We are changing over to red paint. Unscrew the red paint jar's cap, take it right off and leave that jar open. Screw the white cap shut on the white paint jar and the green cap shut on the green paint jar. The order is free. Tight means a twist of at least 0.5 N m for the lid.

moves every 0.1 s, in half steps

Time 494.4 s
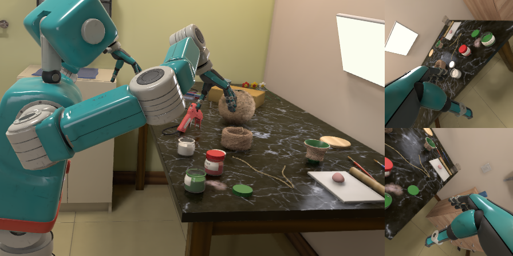C517 R519550469500600500598500521063t510492581i514569582m503570583r492570580l481569568e489535417 L459552531500600500402500479063t510508581i514431582m503430583r492430580l481431568e408556536

R497500497 L497498497
Rt500499500i500502500
Rt500495498i500507497m500504498r500502499
Rt500489494i500513493m500510495r500507496l500504498
Rt500486490i500516489m500515491r500513492l499507495
Rt499488490i500512490m500514490r500514491l499512490
Ri500509492l498512488
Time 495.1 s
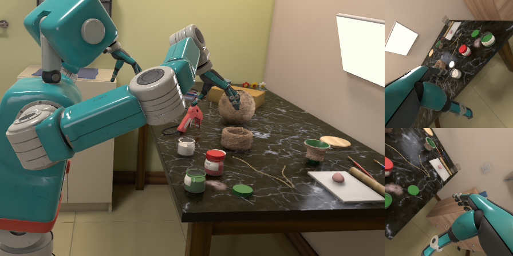C517 R519550469500600500598500521063t510480575i514582576m503581577r492579575l481573565e489535417 L459552531500600500402500479063t510508581i514431582m503430583r492430580l481431568e408556536

Rt500496497i500503496r500507495
hold
Rr500502498
R499504496 L500506497e507508504
R500520497e501516501 L500520497e518530504
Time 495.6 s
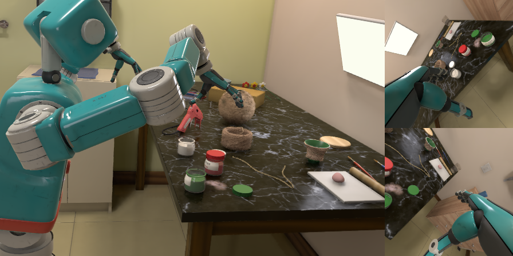C517 R519551469500600500598500521063t510475570i514587570m502588571r492588568l480582555e489535416 L459552531500600500402500479063t510508581i514431582m503430583r492430580l481431568e408557536

R500536497e503528500 L500534497e524548507
R499546499e504538499 L499544499e523556506
R497546497e506542500 L499546499e521558505
R496538496e504538501 L497538497e523550506
R496522496e501528504 L496522496e518532504
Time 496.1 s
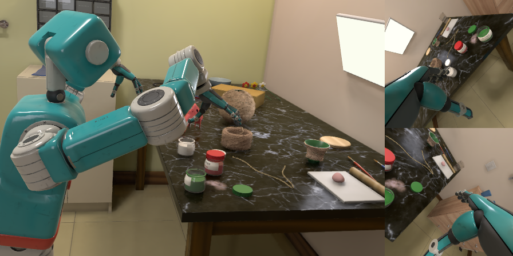C517 R520562469500600500598500521063t510475570i514587570m502588571r492588568l480583555e490544415 L459564531500600500402500479063t510508581i514431582m503430583r492430580l481431568e414572537

Re500512503
hold
hold
hold
hold
L499498499
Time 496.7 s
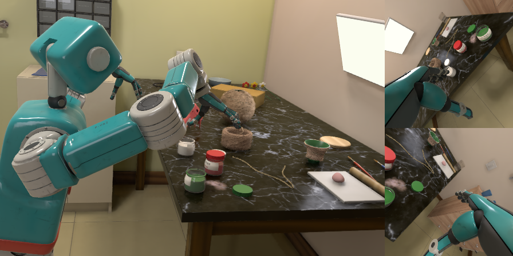C517 R519563469500600500598500521063t510475570i514587570m502588571r492588568l480583555e490545415 L459565531500600500402500479063t510508581i514431582m503430583r492430580l481431568e415573538

L499498501
L501498504500500497500
L504498510499502496500
L505496517497504497500e508506500
L510496524496504496500e513504502
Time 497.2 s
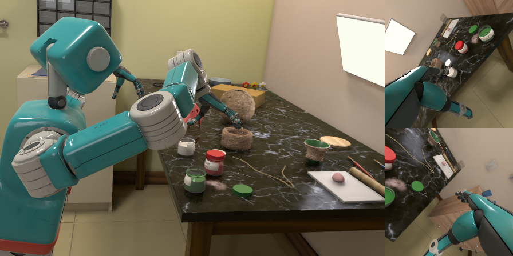C517 R519563469500600500598500521063t510475570i514587570m502588571r492588568l480583555e490546416 L460564534502600499402501481063t510508581i514431582m503430583r492430580l481431568e415574538

L512498530497504494500e513506502
L514500534497504494500e513508502
R497500497 L515504538499504493500e516508502
L519506543500506494500e516506502
L524510541499506496500e523502503
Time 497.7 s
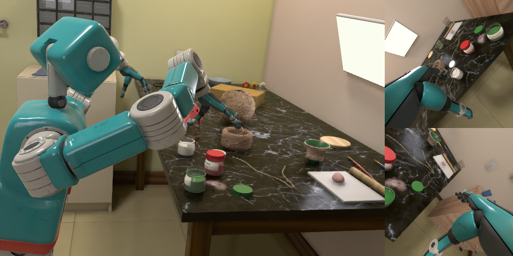C517 R519563469500600500598500521063t510475570i514587570m502588571r492588568l480583555e490545415 L464565543506600496401506484063t510508581i514431582m503430583r492430580l481431568e419576538

L528514537499506499500e527506502
L535520527497504500500e530504502
L545522512493504501500e537506500
L554522492491502503500e544508499
L563518473490502504500e547508496
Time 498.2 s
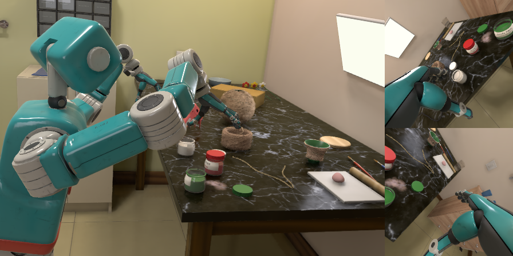C517 R519563469500600500598500521063t510475570i514587570m502588571r492588568l480583555e490545415 L476570550506599490401505489063t510508581i514431582m503430583r492430580l481431568e428578538

L567510457491502506500e554500495
L567502449496502504500e557496492
L563494444500502503500e552488491
L557486444504502504500e552482488
L550482445507502504500e547474488
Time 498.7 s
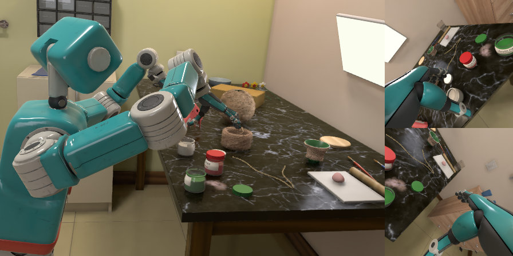C517 R519563469500600500598500521063t510475570i514587570m502588571r492588568l480583555e490545415 L494571537501599487400500490063t510508581i514431582m503430583r492430580l481431568e442575536

L543482450510502502500e538476488
L535482455511500500500e533476488
L526482461511500500500e530476488
L519482468508498500500e521476490
L514486475508498500500e517478492
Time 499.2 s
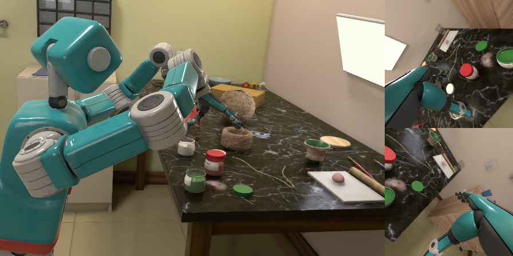C517 R519563469500600500598500521063t510475570i514587570m502588571r492588568l480583555e490545415 L503566526500600497400499490063t510508581i514431582m503430583r492430580l481431568e449568534

L509490483
L503494489503500500500
hold
L497498497501500499500
hold
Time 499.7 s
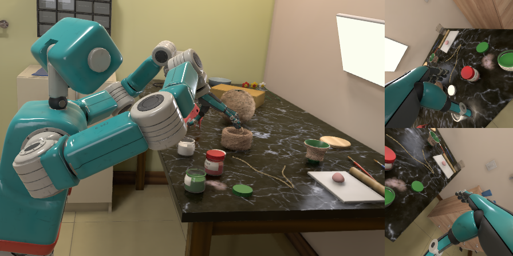C517 R519563469500600500598500521063t510475570i514587570m502588571r492588568l480583555e490545416 L505565524500600500401500490063t510508581i514431582m503430583r492430580l481431568e451566533

hold
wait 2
L499498496
L497498494
L496498496
hold
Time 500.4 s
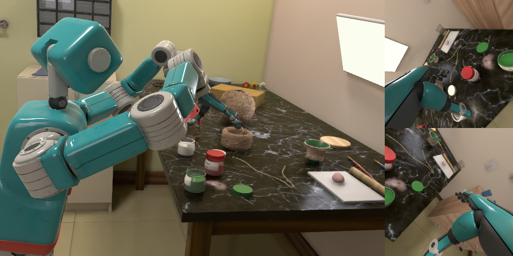C517 R519563469500600500598500521063t510475570i514587570m502588571r492588568l480583555e490545416 L504565524500600500401500490063t510508581i514431582m503430583r492430580l481431568e451566533

hold
hold
Re497494500
Re490482498
Re487476498
R497498497t500501501i500496503m500497503r500496503l501497504e484476498 L499498496
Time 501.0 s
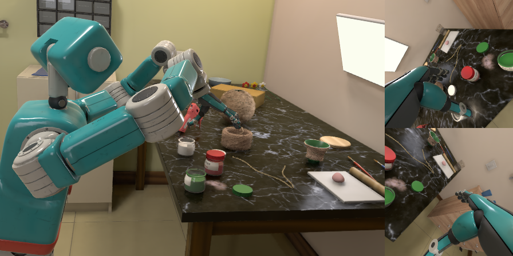C517 R519563469500600500598500521063t510475570i514587570m502588571r492588568l480583555e488542415 L504564524500600500401500490063t510508581i514431582m503430583r492430580l481431568e450566533

R500488497514506500500t500507506i500488509m500488509r500488509l502491509e490484493 L511496486500496500500
R504476499531514500500t500511507l501496505 L529494475500490500500
R510458496555522505500t500510507i500494504m500494504r500495504l501496504 L546500461500484500500
R513438496578528508500t500506504i500496502m500499500r500496502l500497502 L556510451500482500500
R513424493592530514500t501511504i500489503m500495500r500498501 L563526444500478500500
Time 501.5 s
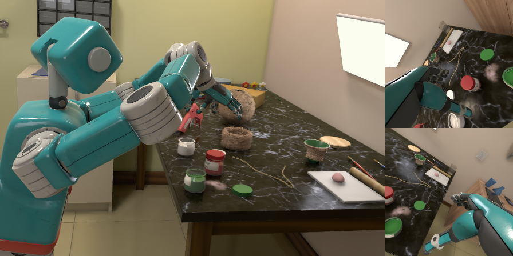C517 R522552470500589546600499502063t510487579i514576579m503578578r492577577l481575563e487540407 L516566515500600500403500478063t510508581i514431582m503430583r492430580l481431568e459565527

R511416492596530518500t500495497i500499501m500498501 L569544441500476500500
R507412487596528524500t500498499 L571566442501476499500
R506412483596524530500t500510503i500496501m500498501 L571586442501476499500
R502412479596516532500t500498499i500502499m500501500 L569600444500478500500
R496412473594510537500t500499499i500502499e500518469 L563606447499480499500
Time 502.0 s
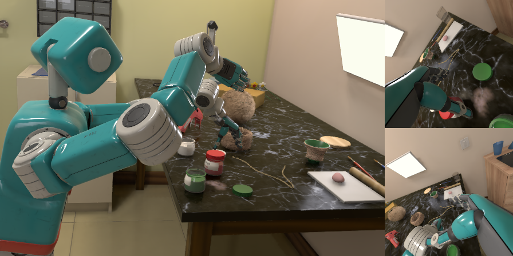C517 R524527467501520598595530493063t510490580i514572580m503575580r492576577l481573564e488544396 L535588500499600500410499457063t510508581i514431582m503430583r492430580l481431568e472571514

R492416469594504542500m500501500e499518470 L551602455499482499500
R488420467593496544500 L539590465500484500500
R482426464590488546500 L521556479
R479432462587480549500 L506520492501498499500
R474442461583470551500
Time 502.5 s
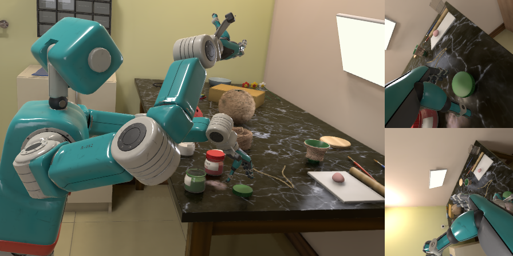C517 R521504457502440580572556541063t510487578i514575579m503575580r492576577l481573564e487550388 L543604494500600501414500449063t510508581i514431582m503430583r492430580l481431568e477578503

R469452460580462551500
R468462459577456551500
R467468460573450552500 L496498501
R465478464569442550500e493516479
R462488467564438549500e482500470
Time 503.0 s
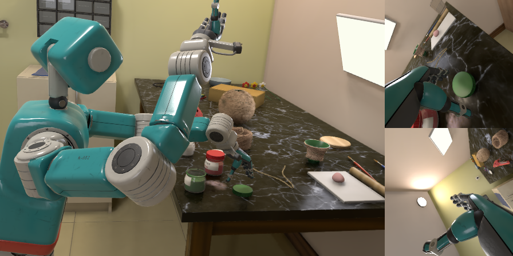C517 R514495445516405528515530594063t510487578i514575579m503575580r492576577l481573564e487556383 L543603494500600500414500449063t510508581i514431582m503430583r492430580l481431568e477578503

R464496466560434547500e489512477
R465502470557430547500e503528492
R469510474555424545500e511540500
R471516476553424543500e513546502
R475524477550422543500e513548507 Le503498494
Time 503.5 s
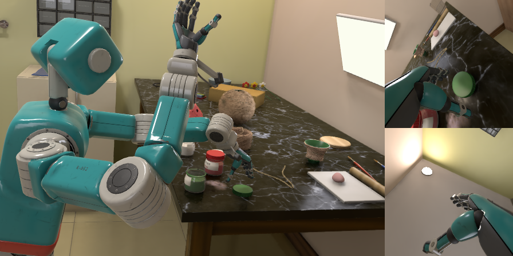C517 R508497436546411502455478586063t510487578i514575579m503575580r492576577l481573564e486562378 L543603494500600500414500449063t510508581i514431582m503430583r492430580l481431568e477578503

R480528480549420542500e513546510
R486534483548420540500
R492540489548420540500
R499548493548420540500
R504556496548422543500e507560524
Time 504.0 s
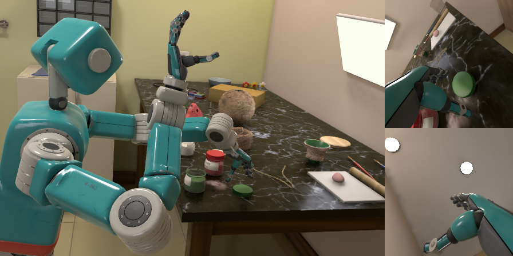C517 R507510432575435515434425509063t510487578i514575579m503575580r492576577l481573564e489576382 L543603494500600500414500449063t510508581i514431582m503430583r492430580l481431568e477578503

R510564502547424546500e502560525
R515570510549426550500
R522582520550430554500
R527594524550434557500
R528604531549442559500e477576542
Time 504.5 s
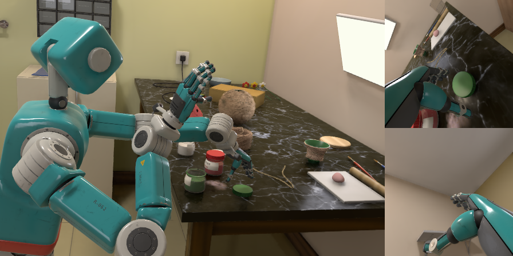C517 R513530436582459541485417447063t510487578i514575579m503575580r492576577l481573564e488595391 L543603494500600500414500449063t510508581i514431582m503430583r492430580l481431568e477578503

R525610537544450560500e471568539
R521612541539458560500e466566539
R518614541536468560500e458560538
R511614540530478557500e454552533
R504616538526484555500e452546530
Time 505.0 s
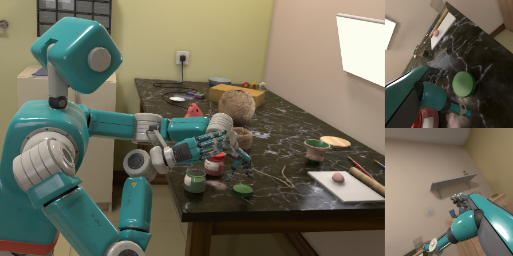C517 R518565448579488561550456426063t510487578i514575579m503575580r492576577l481573564e477612401 L543603494500600500414500449063t510508581i514431582m503430583r492430580l481431568e477578503

R500618537522490554500e450542529
R495618535518496553500e450536526
R488616531515502550500e457528522
R484614527511506545500e460522519
R483592520507508535500e466516517
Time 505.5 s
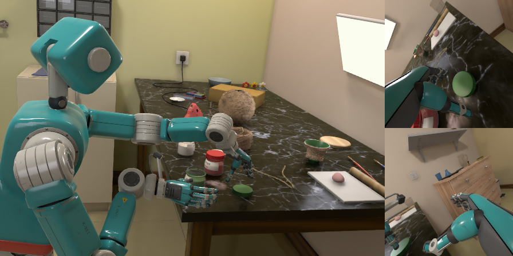C517 R516597457578515561562494422063t510487578i514575579m503575580r492576577l481573564e464621408 L543603494500600500414500449063t510508581i514431582m503430583r492430580l481431568e477578503

R486564511504506524500
R491534506503504514500
R496512501
hold
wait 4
R499496499 L496498501
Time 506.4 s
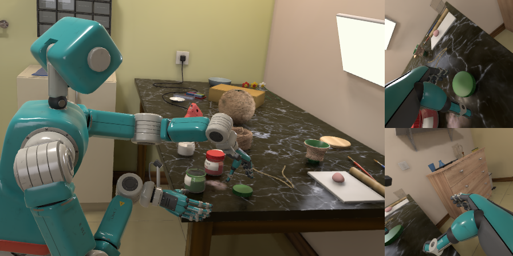C517 R515604458578521559560501420063t510487578i514575579m503575580r492576577l481573564e460622410 L543603494500600500414500449063t510508581i514431582m503430583r492430580l481431568e477578503

hold
hold
hold
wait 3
L501506501
L507514504
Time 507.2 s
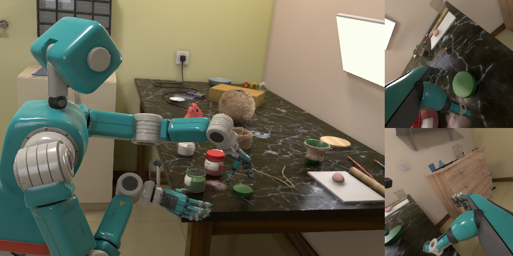C517 R515604458578521559560501420063t510487578i514575579m503575580r492576577l481573564e460622410 L544604494500600500414500449063t510508581i514431582m503430583r492430580l481431568e477578502

L510522507
L511528509
L507528504
L500526500
L496518499
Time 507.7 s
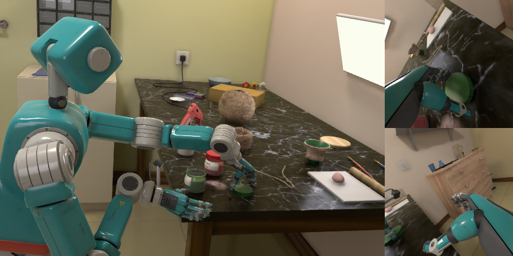C517 R515604458578521559560501420063t510487578i514575579m503575580r492576577l481573564e460622410 L547611496500600500414500449063t510508581i514431582m503430583r492430580l481431568e478580499

L494512500
hold
hold
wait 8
Lt500495501i500505501m500505500r500505500l500503502
hold
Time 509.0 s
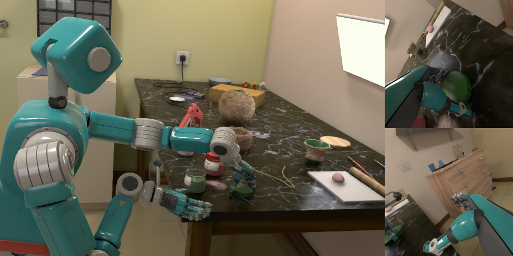C517 R515604458578521559560501420063t510487578i514575579m503575580r492576577l481573564e460622410 L547613496500600500414500449063t510507582i514432582m503431583r492431580l481432568e478581499

Lt500494500i500506500m500505500r500505500l500504502
Lt500495500i500504500m500505500r500505500l500504502
Lt500496500i500504500m500505500r500505500
Lt500495500i500505500m500505500r500505500l500503501
Lt500499500i500499500m500505500r500505500l501504501
